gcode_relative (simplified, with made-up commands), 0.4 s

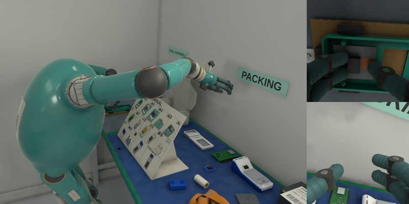R 619 -343 345, 87 -8 -49, 11 -93 34, 35, tips 0 -27 146, 12 26 147, -12 25 147. L 292 367 33, -3 0 -100, 100 -1 -3, 24, tips 0 21 146, 12 -20 147, -12 -20 147. Base. Camera -99 -1127 659, 40 85 -35, 91 -42 4

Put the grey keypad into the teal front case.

T1 G91 G1 X0.0 Y0.0 Z0.0 A0.0 B0.0 C0.0 S34.9
T2 G91 G1 X0.0 Y0.0 Z0.0 A0.0 B0.0 C0.0 S32.9
T2 M100 (thumb) 0.0 4.9 0.3
T2 M100 (index) 0.0 -3.7 0.2
T2 M100 (middle) 0.0 -3.7 0.2
